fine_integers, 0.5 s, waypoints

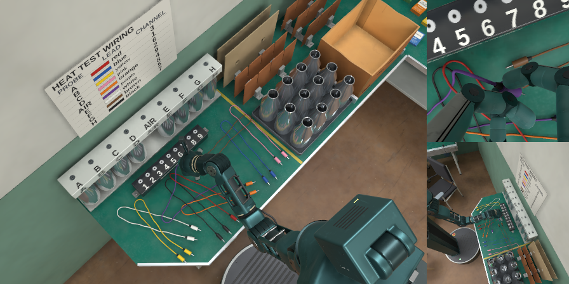R 581 -91 75, 32 -17 -93, -78 -60 -16, 22, tips 0 29 107, 13 8 135, -11 7 136. Base. Camera 190 252 1505, 24 -30 -92, -77 -64 1
58064,-9140,7499,27494,-13981,5781,2183,0,2936,10661,1305,753,13503,-1145,661,13575,0,0,0

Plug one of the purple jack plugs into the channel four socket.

61527,-5831,8711,27175,-17998,8855,712,0,2942,10619,409,242,12826,-144,105,12770,13,0,3
